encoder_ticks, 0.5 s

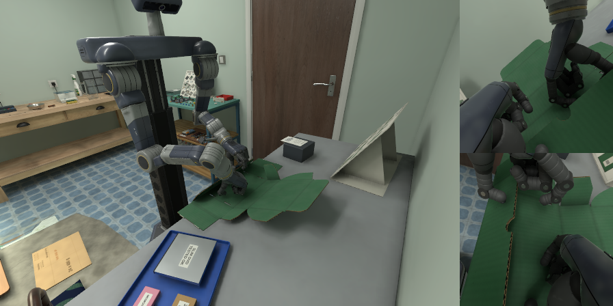R joints -3 19 -7 81 31 -90 -49, 430 -60 783, -23 -5 -97, 41 90 -14, 31, tips 16 16 107, 16 79 107, 6 44 74, -10 41 66, -21 39 60. L joints -15 -21 -17 112 -33 -35 31, 399 40 830, 40 -9 -91, -89 21 -41, 30, tips 16 -16 107, 16 -79 107, 6 -44 74, -10 -40 66, -22 -39 60. Torso joints 597. Base. Camera 883 -583 1305, -58 68 -44, 77 63 -5
2015,2262,1973,2970,2404,1021,1491,31,16,16,107,16,79,107,6,44,74,-10,41,66,-21,39,60,1883,1811,1855,3319,1676,1654,2400,30,16,-16,107,16,-79,107,6,-44,74,-10,-40,66,-22,-39,60,597,0,0,2048

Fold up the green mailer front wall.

2011,2261,1968,2955,2392,1022,1495,35,16,15,107,14,88,112,6,43,73,-10,41,66,-21,39,60,1834,1711,1906,3399,1739,1647,2332,29,16,-18,106,16,-79,107,6,-44,75,-10,-40,66,-22,-39,60,596,0,0,2048
